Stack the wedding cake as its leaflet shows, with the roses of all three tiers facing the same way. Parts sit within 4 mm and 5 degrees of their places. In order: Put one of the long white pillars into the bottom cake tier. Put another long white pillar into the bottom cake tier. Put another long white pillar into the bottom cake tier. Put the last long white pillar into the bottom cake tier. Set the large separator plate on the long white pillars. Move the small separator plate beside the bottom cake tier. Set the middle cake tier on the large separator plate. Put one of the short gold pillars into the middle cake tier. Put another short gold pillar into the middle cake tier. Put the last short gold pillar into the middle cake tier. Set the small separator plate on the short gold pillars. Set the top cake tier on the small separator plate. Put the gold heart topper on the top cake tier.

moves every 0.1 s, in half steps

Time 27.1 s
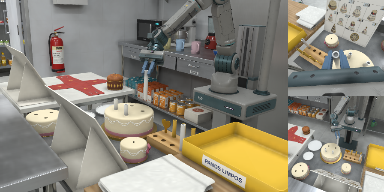C517 R504571561474560425405500533017e588481615

R488560518e465522467
R496556504
R500538500
R500518502
hold
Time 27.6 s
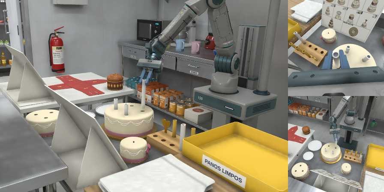C517 R503582563474561425406500533017e581485609

hold
hold
R502508500
R500522500
R500540500
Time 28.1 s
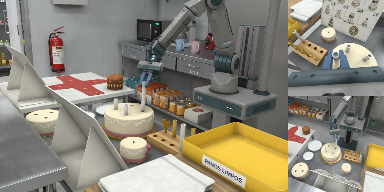C517 R503585563474561425406500533017e580486608

R500554500
R500562500
R500564500
R502562500
R502558500
